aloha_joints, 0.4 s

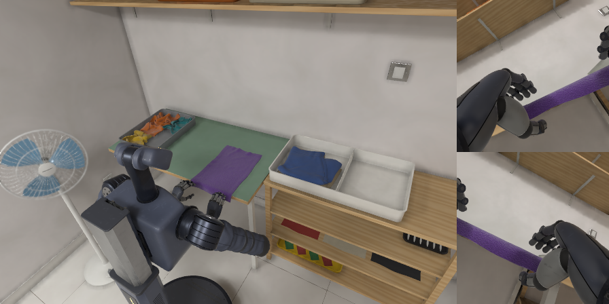R joints 38 20 -106 99 -75 -90 114, 451 33 751, 91 25 -33, 34 0 94, 52, tips 15 14 124, 21 80 126, 4 80 125, -12 81 122, -28 83 109. L joints -17 42 -32 109 -118 -45 147, 450 202 751, 91 -24 -33, -34 0 -94, 52, tips 15 -13 124, 21 -80 126, 4 -80 125, -13 -81 122, -27 -83 109. Torso joints 581. Base. Camera -373 -684 1880, 64 47 -60, 53 -84 -9
[-0.300, 0.729, -0.563, 1.905, -2.060, -0.791, 2.565, 0.54, 0.015, -0.013, 0.124, 0.021, -0.080, 0.126, 0.004, -0.080, 0.125, -0.013, -0.081, 0.122, -0.027, -0.083, 0.109, 0.666, 0.346, -1.848, 1.720, -1.314, -1.570, 1.990, 0.54, 0.015, 0.014, 0.124, 0.021, 0.080, 0.126, 0.004, 0.080, 0.125, -0.012, 0.081, 0.122, -0.028, 0.083, 0.109, 0.581, 0.000, 0.000, 0.000]

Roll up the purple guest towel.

[-0.264, 0.750, -0.553, 1.873, -2.041, -0.775, 2.604, 0.54, 0.015, -0.014, 0.124, 0.021, -0.080, 0.126, 0.004, -0.080, 0.125, -0.013, -0.081, 0.122, -0.028, -0.083, 0.109, 0.684, 0.348, -1.832, 1.696, -1.293, -1.550, 2.011, 0.54, 0.015, 0.014, 0.124, 0.021, 0.080, 0.126, 0.004, 0.080, 0.125, -0.012, 0.081, 0.122, -0.028, 0.083, 0.109, 0.582, 0.000, 0.000, 0.000]
